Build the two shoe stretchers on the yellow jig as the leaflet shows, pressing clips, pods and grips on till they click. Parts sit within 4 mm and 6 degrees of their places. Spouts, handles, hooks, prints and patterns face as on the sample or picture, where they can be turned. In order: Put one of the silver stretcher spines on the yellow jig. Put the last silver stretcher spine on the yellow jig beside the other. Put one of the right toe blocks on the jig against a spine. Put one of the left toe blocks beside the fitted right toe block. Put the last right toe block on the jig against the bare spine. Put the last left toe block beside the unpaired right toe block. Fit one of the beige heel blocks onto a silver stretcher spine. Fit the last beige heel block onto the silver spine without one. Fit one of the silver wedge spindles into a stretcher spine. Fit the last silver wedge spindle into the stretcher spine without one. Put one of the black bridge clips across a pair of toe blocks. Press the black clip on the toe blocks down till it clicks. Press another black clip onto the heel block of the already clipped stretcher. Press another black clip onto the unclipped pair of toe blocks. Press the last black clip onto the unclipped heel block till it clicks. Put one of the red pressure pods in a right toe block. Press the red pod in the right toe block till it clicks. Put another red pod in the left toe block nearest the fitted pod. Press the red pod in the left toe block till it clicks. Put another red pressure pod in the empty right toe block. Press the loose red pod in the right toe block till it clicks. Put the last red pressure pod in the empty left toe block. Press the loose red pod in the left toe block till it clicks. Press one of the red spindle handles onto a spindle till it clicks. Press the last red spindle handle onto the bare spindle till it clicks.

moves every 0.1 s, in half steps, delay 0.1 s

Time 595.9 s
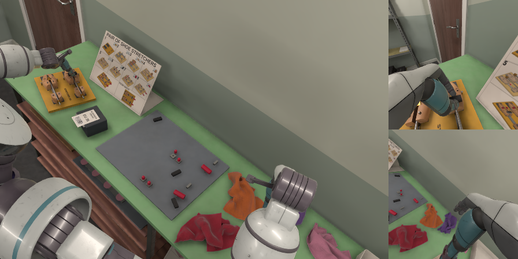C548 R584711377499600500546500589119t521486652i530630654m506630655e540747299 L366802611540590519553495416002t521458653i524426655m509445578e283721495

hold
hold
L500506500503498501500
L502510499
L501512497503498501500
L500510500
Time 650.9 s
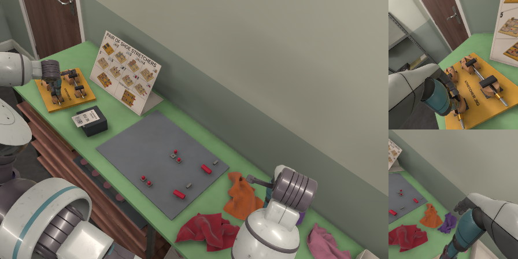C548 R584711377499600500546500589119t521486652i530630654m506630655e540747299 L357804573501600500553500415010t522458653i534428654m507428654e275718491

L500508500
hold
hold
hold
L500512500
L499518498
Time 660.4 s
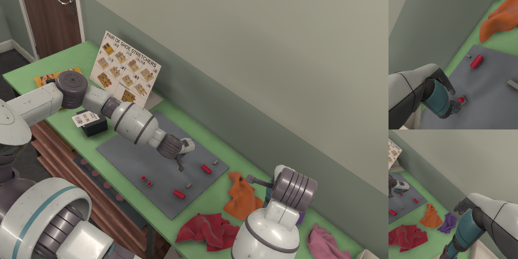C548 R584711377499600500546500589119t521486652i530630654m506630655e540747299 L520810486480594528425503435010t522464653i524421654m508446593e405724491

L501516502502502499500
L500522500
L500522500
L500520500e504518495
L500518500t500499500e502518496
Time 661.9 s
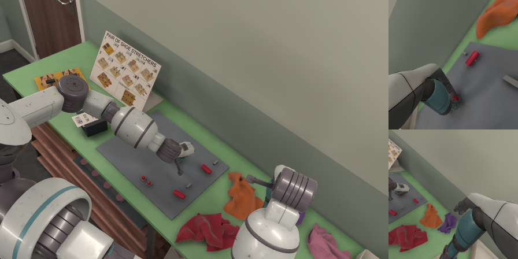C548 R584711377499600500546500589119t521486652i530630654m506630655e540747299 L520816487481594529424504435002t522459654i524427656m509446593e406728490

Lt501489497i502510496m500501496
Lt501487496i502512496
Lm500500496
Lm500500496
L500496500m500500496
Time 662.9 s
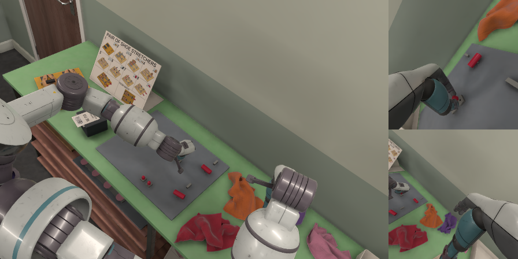C548 R584711377499600500546500589119t521486652i530630654m506630655e540747299 L520812487481594529424504435000t521457653i524427655m509446583e405726490

L500440500
L500426500
L500424500m500498498
L500436500
L500454500
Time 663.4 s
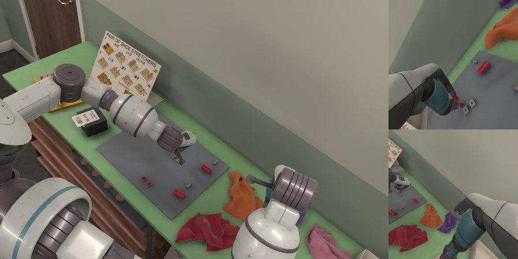C548 R584711377499600500546500589119t521486652i530630654m506630655e540747299 L520796487481594529424505435001t521457653i524427655m509445579e404717492

L501470502501498502500
L502486499
L502496499
hold
hold
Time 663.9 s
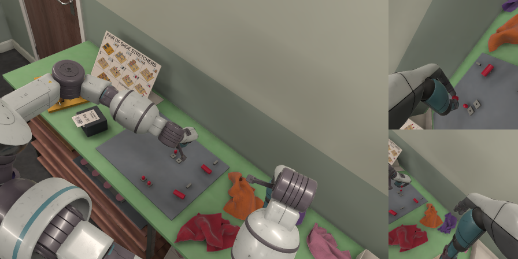C548 R584711377499600500546500589119t521486652i530630654m506630655e540747299 L520791487480594529424504435001t521457653i524427655m509444578e404713493

hold
B500501500
B501504500
B502507500
B503510500
B503512500
B504515500
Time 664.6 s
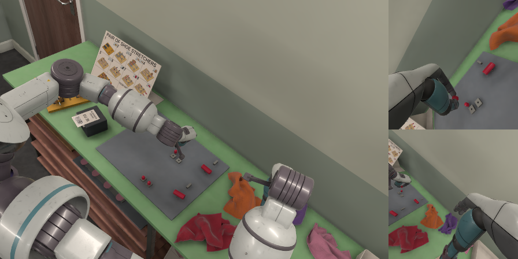C548 R582711379499600500546500589119t521486652i530630654m506630655e538747301 L518791489480594529424504435001t521457653i524427655m509444578e402713494

B505517500
B505520500
B506523500
B507525500
B507527500
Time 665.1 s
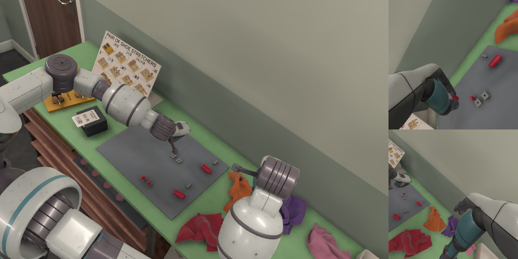C548 R574711386499600500546500589119t521486652i530630654m506630655e531747307 L510791496480594529424504435001t521457653i524427655m509444578e395713501

B507529500
B508532500
B509533500
B510535500
B510536501
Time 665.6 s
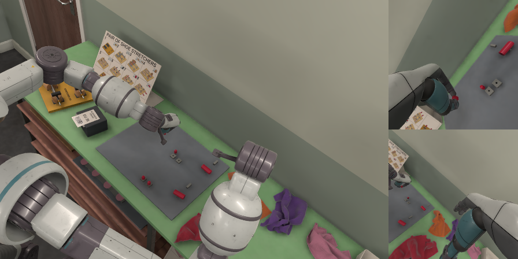C548 R562711397499600500546500589119t521486652i530630654m506630655e519747318 L498790506480594529424504435001t521457653i524427655m509444578e384713511

B510538500
B510539500
B511541500
B511541501
B511542500
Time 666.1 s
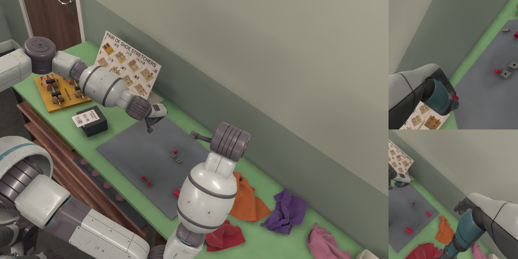C548 R547711411499600500546500589119t521486652i530630654m506630655e505747332 L483790520480594529425504435001t521457653i524427655m509444578e369713525

B511542500
B512543500
Lt503489497 B512543500
B511543500
B511543500
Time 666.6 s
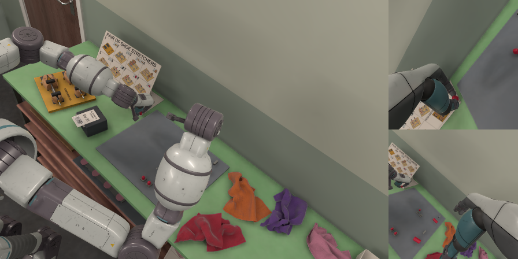C548 R531711426499600500546500589119t521486652i530630654m506630655e488747347 L467791536480594529425504435001t522457653i524427655m509444578e353713540

B511542500
B511542500
B511541500
B511540501
B510539500
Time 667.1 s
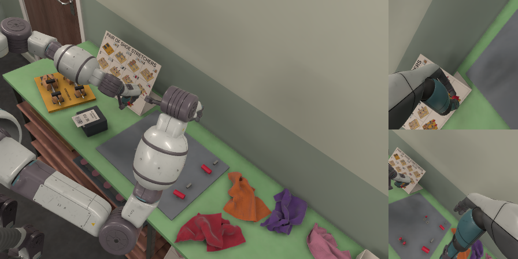C548 R514711441499600500546500589119t521486652i530630654m506630655e472747362 L450791551480594529425504435001t522457653i524427655m509444578e336713555

B510538500
B510536500
B509534501
B508532500
B508531500
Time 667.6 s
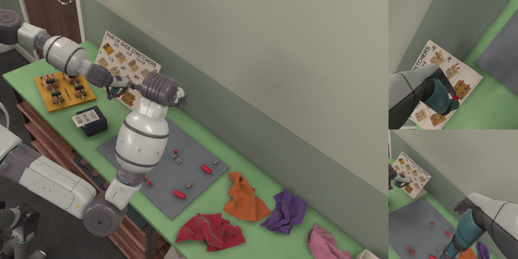C548 R500711455499600500546500589119t521486652i530630654m506630655e458747375 L436791564480594529425504434001t522457653i524427655m509444578e321713568

B508529500
B507527500
B506524500
B506521500
B505519500
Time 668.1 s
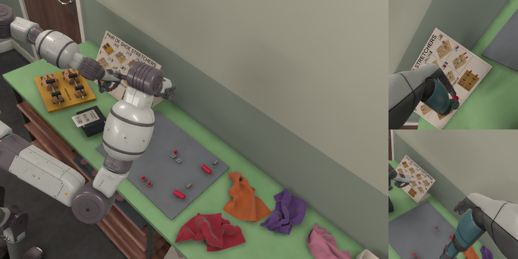C548 R489711464499600500546500589119t521486652i530630654m506630655e447747385 L425791574480594529425504434001t522457653i524427655m509444578e310713578

B505517500
B504514500
B503511500
B502508500
B501506500
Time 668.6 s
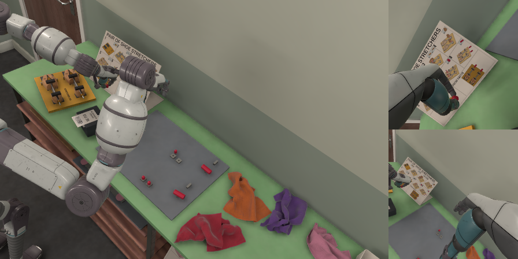C548 R484711470499600500546500589119t521486652i530630654m506630655e440747391 L420791579480594529425504434001t522457653i524427655m509444578e304713584

hold
hold
hold
L498488501
L494476506500502500500
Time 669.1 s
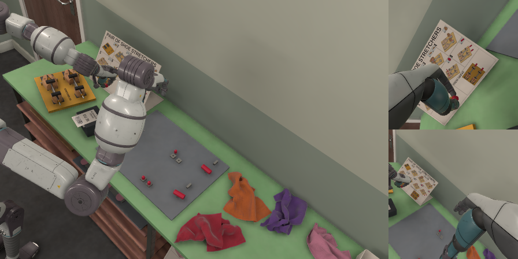C548 R483711470499600500546500589119t521486652i530630654m506630655e439747392 L419790579480594529425504434001t522457653i524427655m509444578e303713585

L476476519500508500500
L457488533498516501500
L436500552498522501500
L424506564497528499500
L413514570497532499500
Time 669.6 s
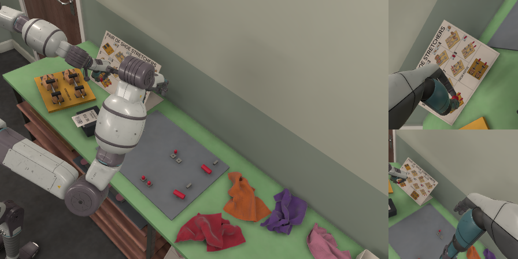C548 R483711470499600500546500589119t521486652i530630654m506630655e439747392 L410787587483593531417504444001t522457653i524427655m509444578e292709591

L408516573497534499500
L407520574497534499500
L406522577498534501500
L408522576498534501500
L409522575497534499500
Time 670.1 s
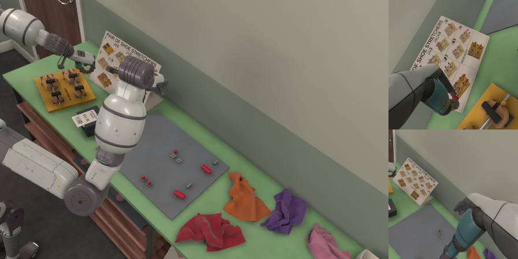C548 R483711470499600500546500589119t521486652i530630654m506630655e439747392 L387792605493594534404503471001t522457653i524427655m509444578e260708601

L412526571497532499500
L418528565497530499500
L434532553498526501500
L452534540498522501500
L476536521
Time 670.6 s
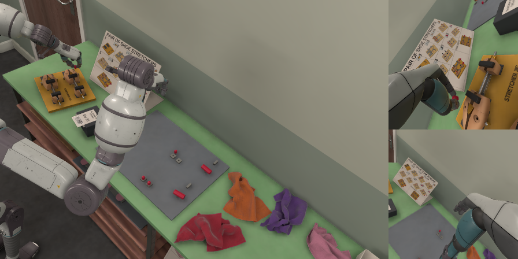C548 R483711470499600500546500589119t521486652i530630654m506630655e439747392 L368799621502594534400503497001t522457653i524427655m509444578e235707603

L491532508500504500500
L498522501
L498506501500500500500
L500500500
hold
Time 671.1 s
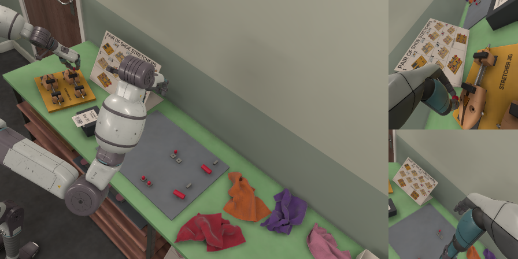C548 R483711470499600500546500589119t521486652i530630654m506630655e439747392 L366804623503594533400503501001t522457653i524427655m509444578e233709602

hold
hold
L500498500
L500496500
L500498500501500497500
hold
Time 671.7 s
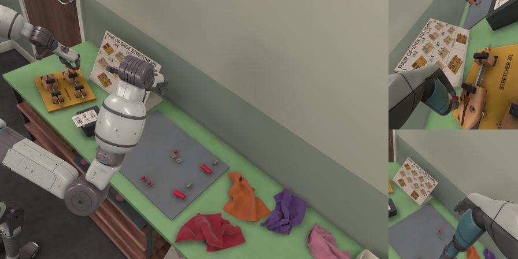C548 R483711470499600500546500589119t521486652i530630654m506630655e439747392 L366804623503594533400503501001t522457653i524427655m509444578e233708602

hold
L500500500
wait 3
L498504501502500499500
L498508501503500498500
L499512498t501489497
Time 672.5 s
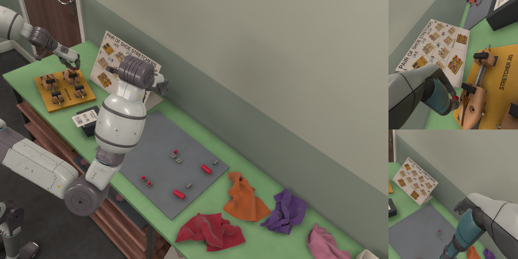C548 R483711470499600500546500589119t521486652i530630654m506630655e439747392 L366804623504594533400504501001t522457653i524427655m509444578e232709602

L500510500e503502501
L500510500
L500510500
L500512500
L500510500
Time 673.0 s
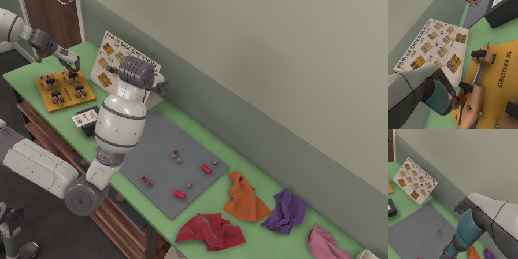C548 R483711470499600500546500589119t521486652i530630654m506630655e439747392 L366807623505594535400505501001t522457653i524427655m509444578e232711602

L500508500
hold
hold
L498502501e500492500
L498500501t502492498i501509497e504484500
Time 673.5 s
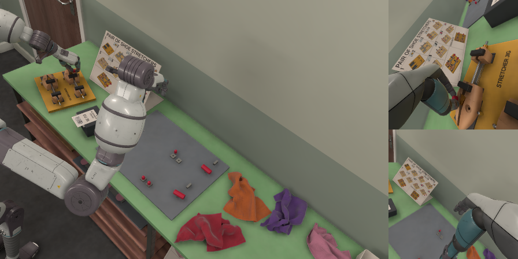C548 R483711470499600500546500589119t521486652i530630654m506630655e439747392 L366808623505594535400505501001t521457653i524427655m509444578e232712602

Lt500497499i500503499
Lt500501500i500499500
hold
Lt500501500i500499500
Lt500501500
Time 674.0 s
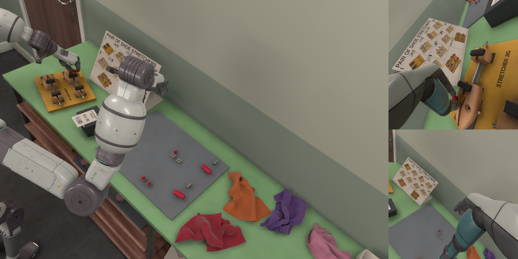C548 R483711470499600500546500589119t521486652i530630654m506630655e439747392 L365808623505594535400505501003t521458653i524426655m509444578e233710602

Lt501503500i500497500
Lt500505500i499495500m500502503
Lm500500505
Lt500502500i499498500m500501510
hold
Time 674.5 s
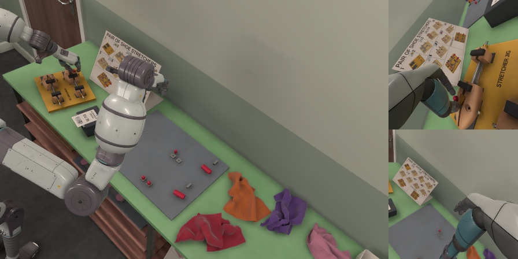C548 R483711470499600500546500589119t521486652i530630654m506630655e439747392 L365808623505594535400505501010t521463653i523421655m509445581e233710602

L500494500m500499505
L500486500t500498500i500503500m500500506
L500476500t501498500i501504499m500500504
L500474500t501494499i501507498m500501501
L500480500t500498500i500501500m500500501
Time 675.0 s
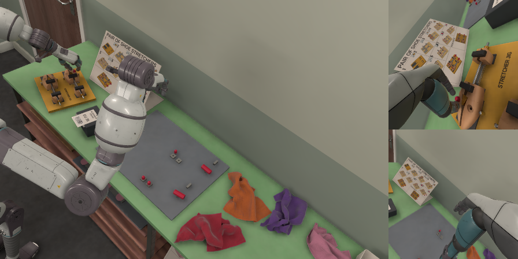C548 R483711470499600500546500589119t521486652i530630654m506630655e439747392 L365805623505594535400505501008t521462653i523423655m509445592e232708602

Lt500497499i500503499m499500500
Lt500495499i501506499m500500497
Lt500501500i500498500m500500501
Lt500502501
L500500500496502500500t500501501i500498501
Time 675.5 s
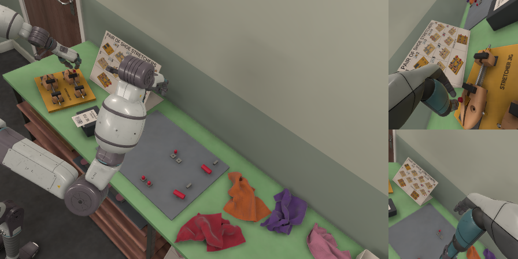C548 R483711470499600500546500589119t521486652i530630654m506630655e439747392 L365803623505594535400505501000t522457652i525429654m509446590e232707602

L499500503484502500500t500497501i500502501
L500500504479500501500t500495500
L501502506482500501500t500495500i500504500
L506506494484502500500t500495500i501506500e543442498
L504504495487502501500t500496500e575384488
